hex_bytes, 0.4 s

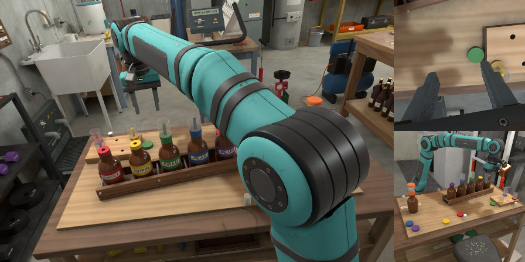R -189 362 684, 0 100 0, -98 0 -21, 52. Camera 553, -5 56 83, 100 8 0

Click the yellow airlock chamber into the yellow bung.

58AA65A3A80E8077E5860
